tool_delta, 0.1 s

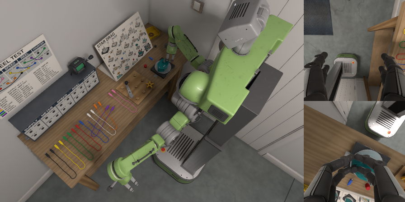R 187 1228 1004, 0 100 0, -20 0 -98, 0, tips 18 -7 144, 18 7 144, -18 14 146, -18 -15 146. L -94 1157 166, 0 100 1, -79 -1 62, 126, tips 18 74 147, 18 -74 147, -18 -74 147, -18 74 147. Base. Camera 1309, 4 88 47, 100 -4 0

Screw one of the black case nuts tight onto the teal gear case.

R500500500500500499520t500488503i500512503m500505501r500495501 L500500500 B500500500
